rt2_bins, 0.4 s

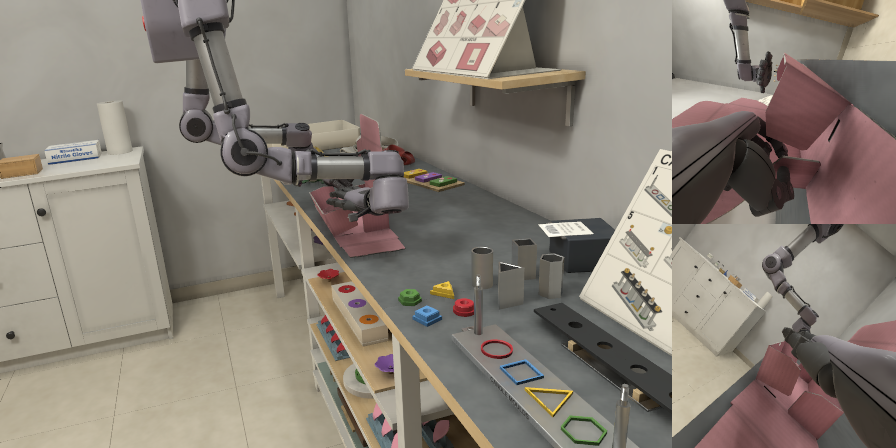R 327 -168 847, -6 49 -87, -22 84 49, 29, tips 56 104 74, 30 143 97, 5 153 102, -20 144 97, -44 119 89. L 392 105 843, 70 -20 -68, 0 96 -29, 0, tips 15 -37 108, 21 -49 109, 5 -45 63, -12 -43 56, -28 -41 51. Base. Camera 49 -1466 1318, 17 93 -33, 98 -21 -8

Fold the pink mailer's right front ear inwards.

0 129 131 105 127 123 126 175 129 128 128 128 128 128 128 128 128 128 128 128 128 128 128 128 128 128 128 128 128 253 128 128 128 128 128 128 128 128 128 128 128 128 128 128 128 128 128 128
